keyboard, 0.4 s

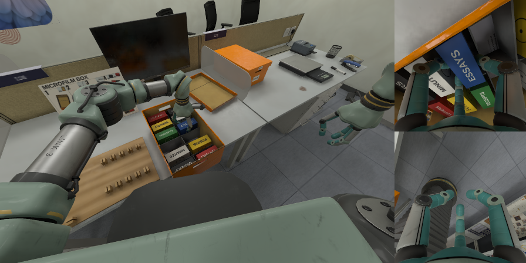R 487 394 280, -1 100 -2, 64 -1 -76, 28, tips 0 -22 147, 19 11 147, -19 11 147. L -66 529 458, 0 100 -2, 52 -2 -85, 43, tips 0 39 147, 20 -15 144, -20 -15 145. Base. Head -10 52. Camera 623, 0 79 61, 100 0 0

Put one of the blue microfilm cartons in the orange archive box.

L> thumb 0 19 5 index 5 -10 3 middle -6 -13 4
